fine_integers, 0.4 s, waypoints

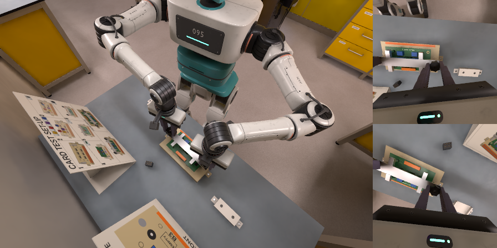R 446 59 105, 0 0 -100, 7 -100 0, 32. L 487 259 106, 0 0 -100, -1 100 0, 31. Base. Camera 679 283 754, -40 -25 -88, -54 84 1
44622,5897,10456,-31362,-1049,30,3206,48687,25871,10611,172,-31405,-42,3136,0,0,0

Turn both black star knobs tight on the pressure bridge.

44496,5790,10503,-29032,11891,-2,2733,48639,25754,10643,130,-31427,-12,2697,-6,3,0
